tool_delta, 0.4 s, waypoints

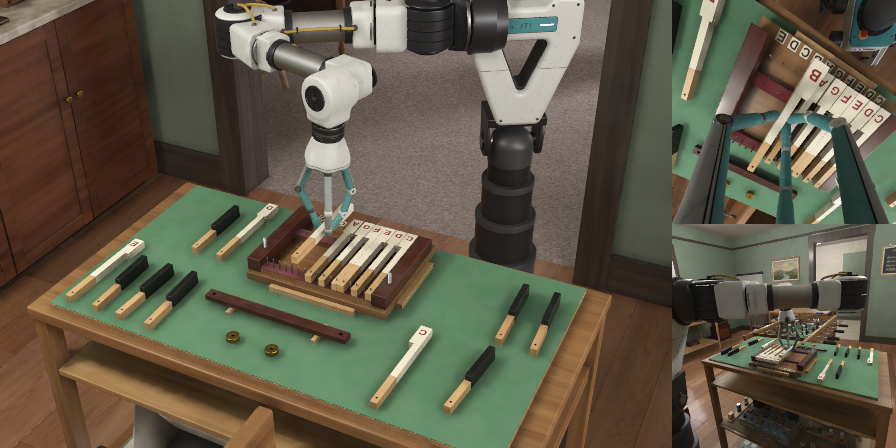R -47 982 1498, -5 100 2, 88 6 -47, 7, tips 0 -13 199, 5 7 197, -5 7 197. Base. Camera 1072, -1 54 84, 100 3 0

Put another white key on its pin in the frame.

R501500503500500500493t500517494i489490494m512489494 B500500500
